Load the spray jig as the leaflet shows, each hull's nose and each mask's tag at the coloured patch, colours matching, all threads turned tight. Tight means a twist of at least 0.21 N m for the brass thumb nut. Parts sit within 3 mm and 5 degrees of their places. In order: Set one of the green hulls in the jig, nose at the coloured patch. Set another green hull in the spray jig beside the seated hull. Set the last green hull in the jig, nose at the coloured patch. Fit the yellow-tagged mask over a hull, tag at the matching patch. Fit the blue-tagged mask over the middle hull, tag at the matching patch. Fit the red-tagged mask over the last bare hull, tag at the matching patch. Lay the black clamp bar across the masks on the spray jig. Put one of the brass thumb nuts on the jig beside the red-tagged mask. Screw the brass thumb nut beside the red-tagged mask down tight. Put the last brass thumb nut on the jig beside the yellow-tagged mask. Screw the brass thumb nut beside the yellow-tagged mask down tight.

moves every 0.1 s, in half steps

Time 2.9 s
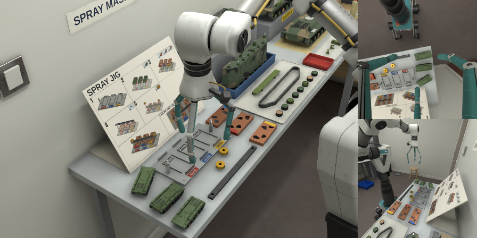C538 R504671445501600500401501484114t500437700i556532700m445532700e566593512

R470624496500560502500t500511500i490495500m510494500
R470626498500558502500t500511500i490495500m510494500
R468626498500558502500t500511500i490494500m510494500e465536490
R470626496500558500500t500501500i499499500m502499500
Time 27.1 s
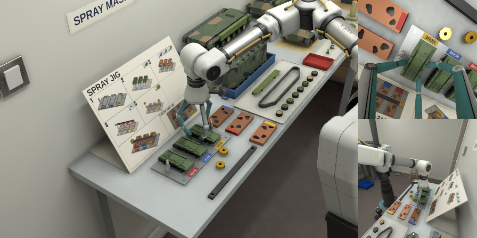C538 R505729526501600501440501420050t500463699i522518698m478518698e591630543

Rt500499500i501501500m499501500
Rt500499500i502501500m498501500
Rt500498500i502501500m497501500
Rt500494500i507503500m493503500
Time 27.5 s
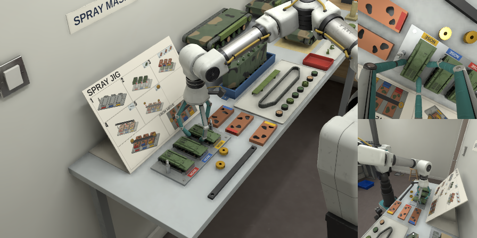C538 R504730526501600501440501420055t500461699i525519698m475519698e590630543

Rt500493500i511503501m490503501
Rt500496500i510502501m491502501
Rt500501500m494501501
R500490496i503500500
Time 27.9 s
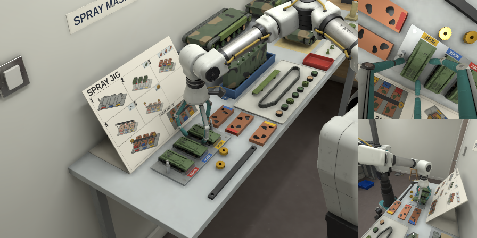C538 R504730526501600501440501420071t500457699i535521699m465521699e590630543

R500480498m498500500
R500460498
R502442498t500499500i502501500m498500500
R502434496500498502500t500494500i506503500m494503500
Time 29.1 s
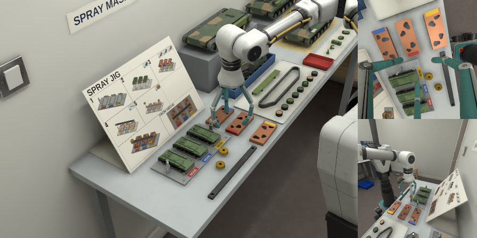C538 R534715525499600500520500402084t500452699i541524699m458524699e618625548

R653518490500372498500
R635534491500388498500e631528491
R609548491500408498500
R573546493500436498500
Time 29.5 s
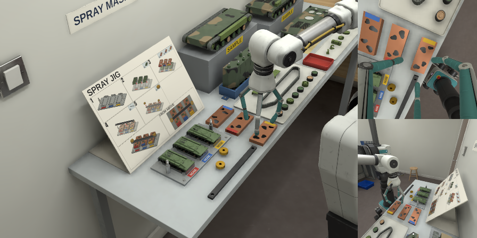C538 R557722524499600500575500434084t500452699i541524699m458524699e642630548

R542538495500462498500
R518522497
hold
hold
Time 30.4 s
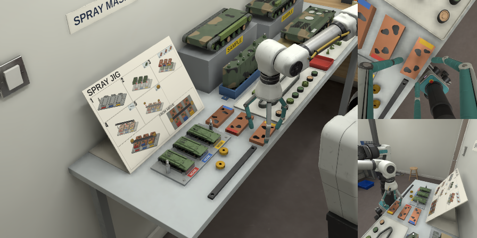C538 R561729524500600500582500443084t500452699i541524699m458524699e646635548

R500528496t500508500i493496500m507496500
R500520498t500512500i490494500m510494500
Rt500502500i497498500m503498500
Rt500505499i493496499m507496499
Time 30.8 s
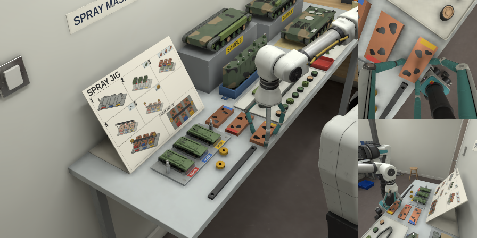C538 R561733524500600500582500443068t500459699i534521699m465521699e646637548

Rt500509498i490493498m510493498
Rt500511499i488492498m512492498
Rt500514498i489491498m511491498
Rt500515498i492491498m507491498
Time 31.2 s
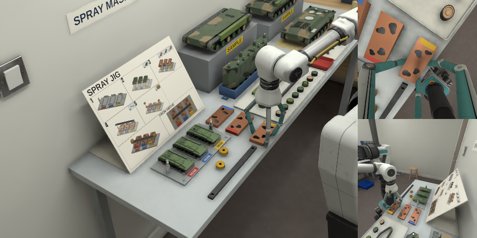C538 R561733524500600500582500443059t500460699i527519698m473519698e646637548

Rt500514498i495490498
Rm504490498
Ri496489499m504490499
hold
R494494498500504500500i497489499m503490499
R482484499500514500500
R458466499500534500500i497489498m502489499
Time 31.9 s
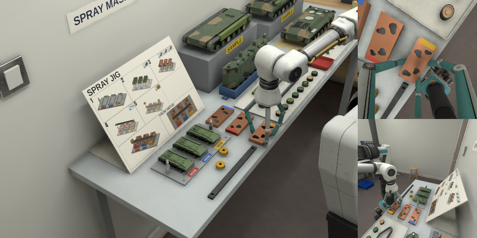C538 R560733524500600500580500440058t500460699i527518699m473518699e645636548

R428440501502558500500e433464508
R398424501500582500500e409454508
R374414502500600500500i499489499m501490499e387448504
R362424503500612500500e372456497
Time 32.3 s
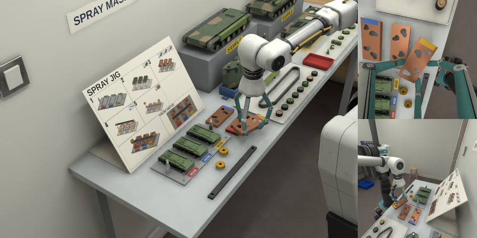C538 R545722524500600500548500412058t500459699i527518699m472518699e630629549

R356444502500616500500e368462491
R356464502500618500500e371474485
R362484501500616500500e369490479
R374494502500604500500e383496476
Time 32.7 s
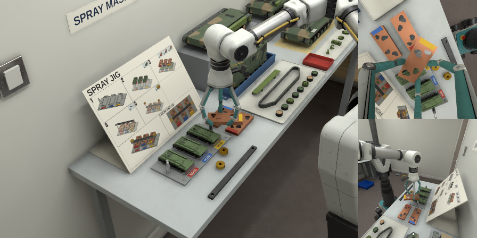C538 R520714525501600499481499402058t500459699i527518699m472518699e607624547

R396502501502586500500
R428514501502562502500
R458528499502536502500
R482536499502518502500
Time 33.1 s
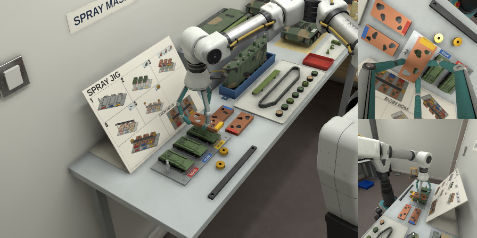C538 R505717525501600500443500418058t500459699i527518699m472518699e593625543

R494534500
R500522498
hold
hold
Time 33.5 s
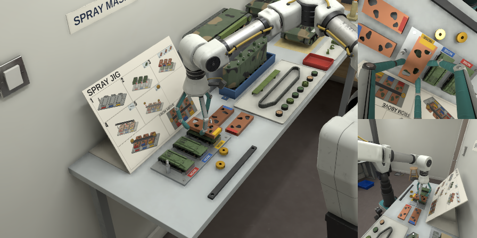C538 R504722525500600500440500420058t500459699i527518699m472518699e592627543

hold
R500498498
hold
R500500498
R500506496
R498512496
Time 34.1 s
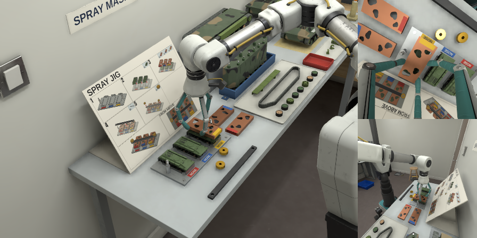C538 R504722526500600500440500420058t500459699i527518699m472518699e592628543

R498518496
R498520496
R500516496
R500512496
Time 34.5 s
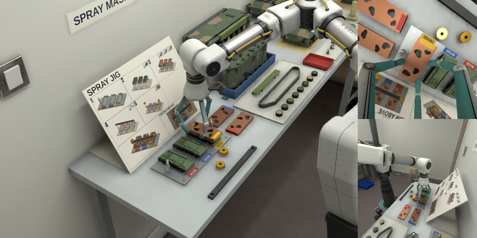C538 R504726525500600500440500420058t500459699i527518699m472518699e591630543

R500508496
R500506496t500511499i498493499m501493499
Rt500504500i500497500m500497500
R500502498t500499500i501500500m499500500
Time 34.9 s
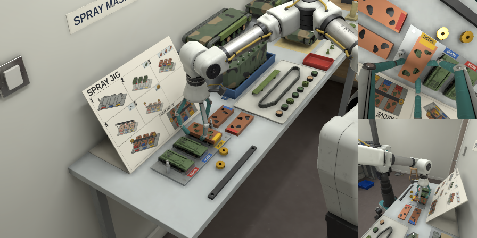C538 R504727525500600500440500420059t500458699i527518699m472518699e591630544

Rt500499500i502501500m498501500e500500500
Rt500499500
Rt500498500i503501500m497501500
Rt500495500i507503500m493503500
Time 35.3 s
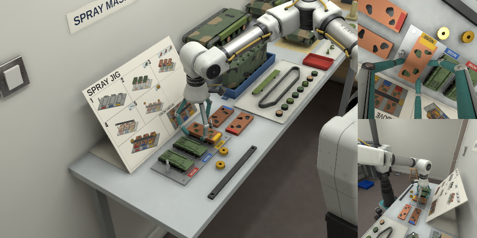C538 R504728525500600500440500420064t500456699i529519699m470519699e591630543

Ri509503501m492503501
Rt500498500
Rt500502500m497501500
Rt500503500i501500500
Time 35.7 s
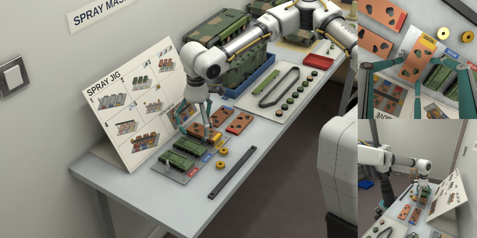C538 R504728525500600500440500420077t500453699i538522700m463522700e591630543

Rt500503500m499500500
hold
hold
R500488498
R500476498500498500500
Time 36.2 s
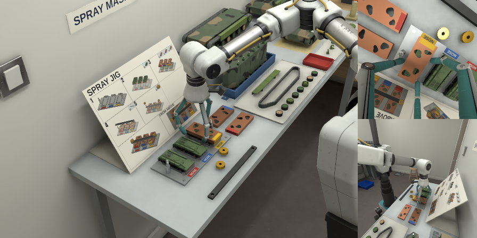C538 R504727525500600500440500420076t500456699i538522700m462522700e591630543

R506454504500488500500
R513440511500474500500t500497500i503501500m498501500
R526440530500450500500t500496500i504502500m496502500e540478509
R541452545500424500500e549482511
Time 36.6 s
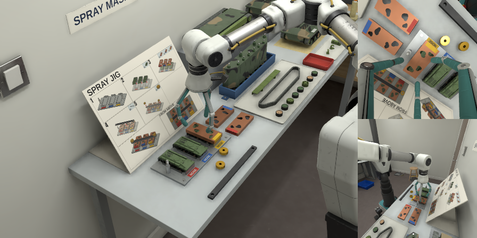C538 R507718529500600500457500410082t500452699i541523700m459524700e595627544

R554470560500400500500m498501500
R561484570500382500500
R567494575500374498500
R567500577500372498500e569516515
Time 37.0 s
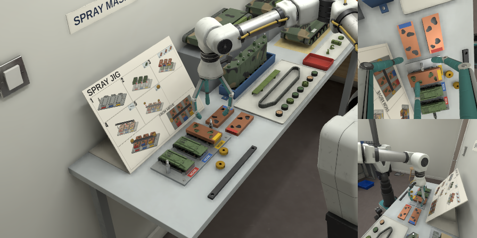C538 R517716541500600500524500403084t500452699i542524700m458524700e607627547

R561508570500380500500e561520512
R554520562502392500500e551522509
R541538545502418500500e538526507
R528548530502444500500
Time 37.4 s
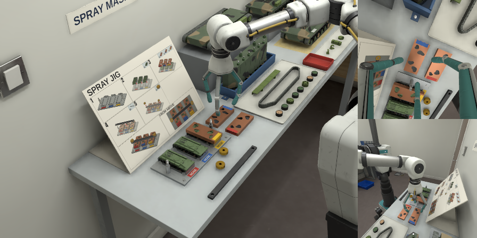C538 R526720552500600500574500433084t500452699i542524700m458524700e616631549

R515544513502470500500
R508536503
R502518500
R500506498500500500500
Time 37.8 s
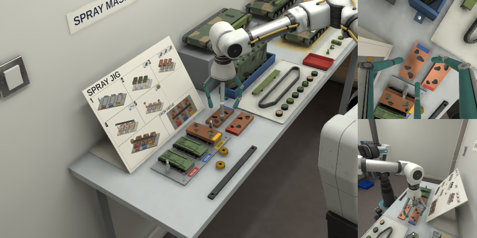C538 R528726553500600500580500440084t500452699i542524700m458524700e618634550

hold
R498498496
hold
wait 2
R500508498
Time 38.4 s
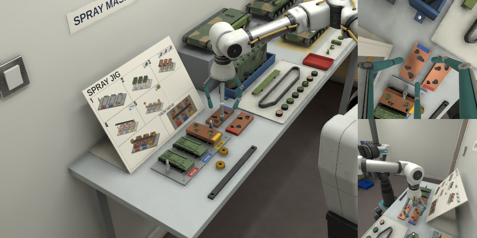C538 R527726553500600500580500440084t500452699i542524700m458524700e617634550

R500518498
R502528498
R500530498t500503500i497499500m502498500
R502526498t500508500i493496500m507496500
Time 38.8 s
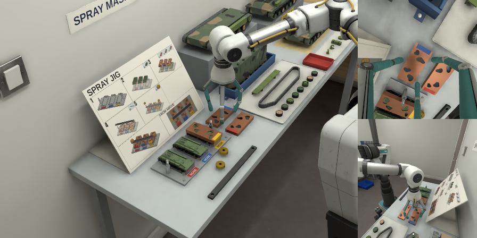C538 R528730553500600500580500440083t500452699i541524700m458524700e617636550

R500518498t500512500i490494500m510494500
R500508498t500504499i495497499m505497499
Rt500506499i491495498m509495498
Rt500511498i488492497m512492497
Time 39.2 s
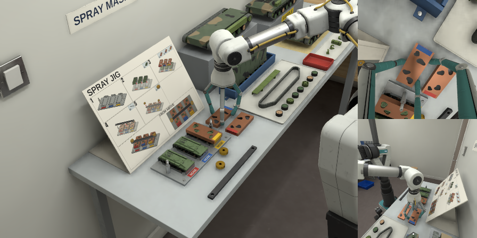C538 R528733553500600500580500440066t500459699i533520699m467520699e617637550

Ri490492498m510492498
Rt500515498i492491499m508491499
Rt500515498i495490499m505490499
Rt500514498
Ri496489498m504489498
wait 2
R500490498i497489499m503489499
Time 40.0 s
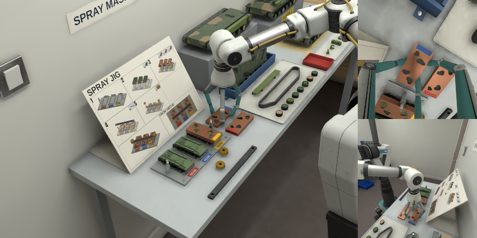C538 R528733553500600500580500440059t500460699i528519699m472518698e617638550

R500476498
R500452498
R498428496i498489499m502489499e504468498
R493412487500510500500e502456496
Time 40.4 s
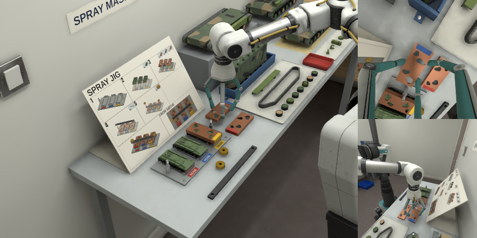C538 R528725553500600500580500440059t500459699i528518699m472518699e618635550

R484412473500522500500
R467426450500544498500
R451446427500568498500
R434470407500590498500e431476487
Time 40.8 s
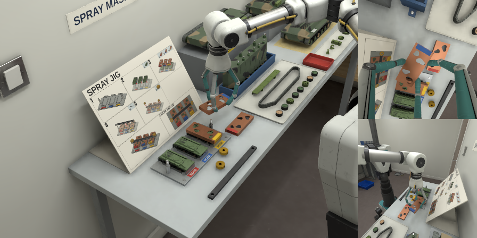C538 R522713545500600500559500419059t500459699i528518699m472518699e614628549

R423486393500604500500e419476483
R420494384500612500500e409480478
R418496380500616500500e406486474
R420504382500614500500e406490470
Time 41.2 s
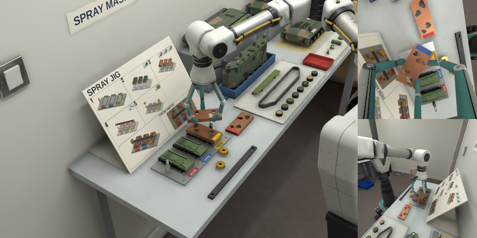C538 R508713525501600500497500400059t500459699i528518699m472518699e598624545

R423514389500610500500e406494466
R436530406500594500500e420502469
R451542425500574502500e434512474
R469542452500548502500
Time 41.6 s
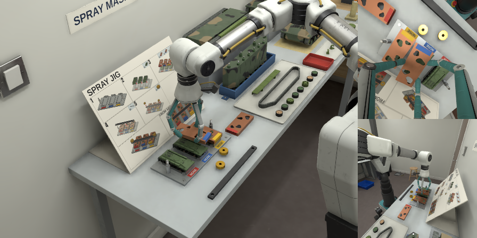C538 R497718510501600500447500415059t500459699i528518699m472518699e583623538

R484532473500528502500
R493516487
hold
hold
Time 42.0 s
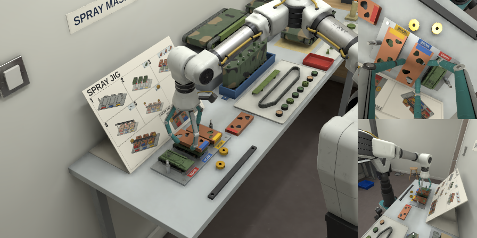C538 R496721507500600500440500420059t500459699i528518699m472518699e580625537

hold
hold
R500506498
R498514496
R498520496
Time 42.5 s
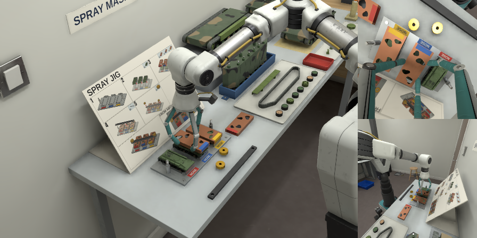C538 R496723507500600500440500420059t500459699i528518699m472518699e580626537

R498520496
R500516498
R500512498
R500508498
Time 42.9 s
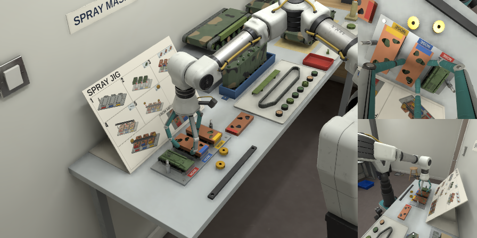C538 R496726507500600500440500420059t500459699i528518699m472518699e579628537

R500506498t500511498i498493499m502493499
Rt500504500i500497500m500497500
Rt500499500i501500500m499500500
R500500498t500499500i501501500m499501500
Rt500499500i502501500m498501500
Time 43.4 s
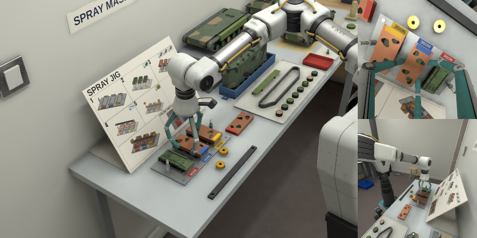C538 R496727507500600500440500420062t500457699i529519699m471519699e579628537

Rt500498500i503501500m497501500
Rt500495500i507503500m493503500
R500498496i508503500m492503500
Rt500499500
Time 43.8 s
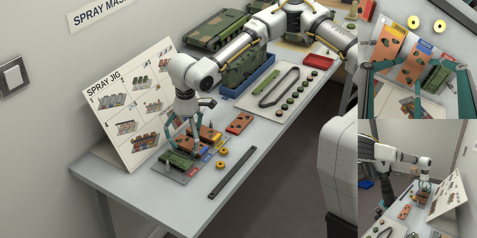C538 R496727507500600500440500420074t500453699i535522699m465522699e579628538

Rt500502500
Rt500503500
hold
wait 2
R500488498
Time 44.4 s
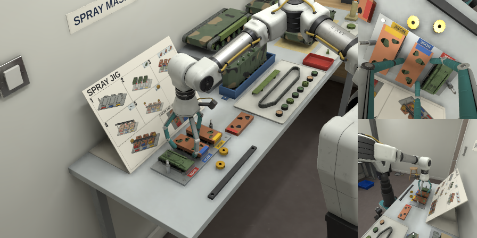C538 R496727507500600500440500420076t500455699i538522699m462522699e579628538

R502476498500502500500
R510458505500510500500
R523446516500522500500t500497500i503501500m497501500e530468508
R544448535500544500500t500496500i504502500m496502500e553466518
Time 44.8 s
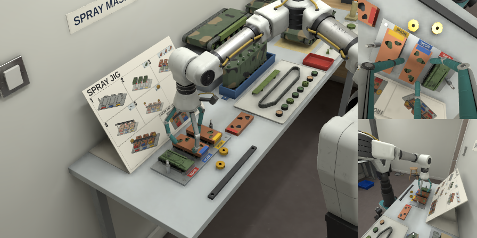C538 R497722508500600500436500423077t500455699i538523699m462523699e581625538

R567462553500566500500t500497500e572472525
R590480570500590498500e596480532
R605490583500604498500e612484534
R612496590500612500500e622490530
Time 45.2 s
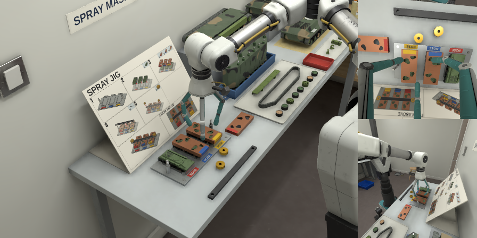C538 R511717520500600500408500461083t500452699i541524699m458524699e597621543

R614498590500614500500
R612504588500612500500
R607512583500608498500
R592530570500592498500e592516508
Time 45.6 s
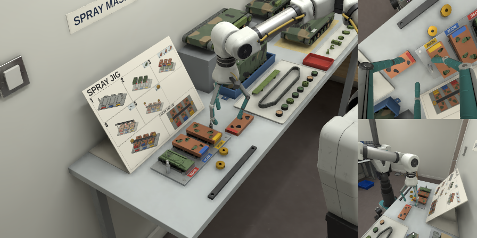C538 R530718536499600500404499526084t500452699i541524699m458524699e618621548

R570542555500574498500
R544542533500548498500
R523532518500526498500
R508518507
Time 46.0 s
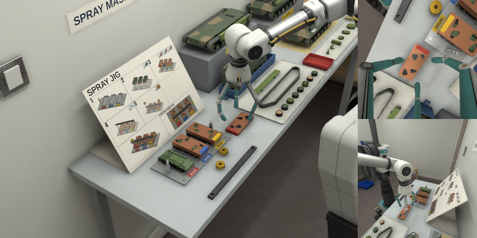C538 R539725544500600499418500558084t500452699i541524699m458524699e627624548

hold
hold
hold
R500508496502500500500
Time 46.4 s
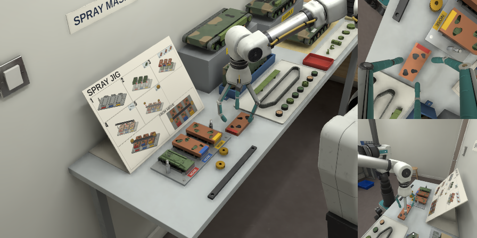C538 R540726544500600499419500559084t500452699i541524699m458524699e627624548

R500518496
R500528496
R498530498t500503500i498498500m502498500
R500526498t500508500i493496500m507496500
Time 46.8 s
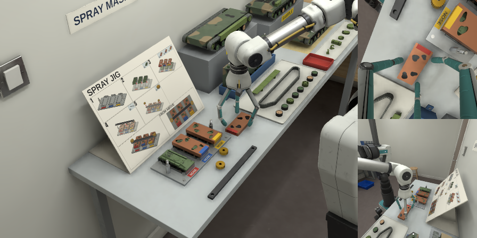C538 R540731544500600500419500559081t500453699i541523699m459523699e626627549

R500518498t500512500i490494500m510494500
R500510496t500503500i495497500m505497500
Rt500506499i492495499m508495499
Rt500510498i489492498m511492498
